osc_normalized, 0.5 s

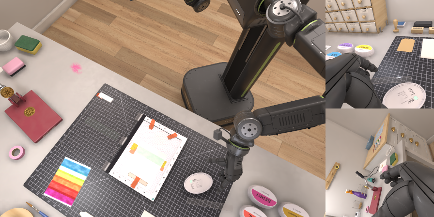R 491 -91 253, 63 77 14, 76 -57 -31, 81, tips 13 -10 103, 18 89 104, 3 90 105, -11 90 102, -24 88 86. L 404 598 97, 49 -2 -87, -3 -100 0, 61, tips 13 11 103, 13 -89 104, 5 -37 63, -8 -34 56, -18 -33 50. Camera 596 658 833, -12 -40 -91, -97 26 1

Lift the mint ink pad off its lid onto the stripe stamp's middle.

[0.000, 0.000, 0.000, 0.000, 0.000, 0.000, -1.00, 0.000, 0.000, 0.000, 0.000, 0.000, 0.000, 0.000, 0.000, 0.000, 0.000, 0.000, 0.000, 0.000, 0.000, 0.000, 0.088, 0.017, -0.176, -0.001, 0.000, 0.014, -0.51, 0.000, 0.000, 0.000, 0.000, 0.000, 0.000, 0.000, 0.000, 0.000, 0.000, 0.000, 0.000, 0.000, 0.000, 0.000]
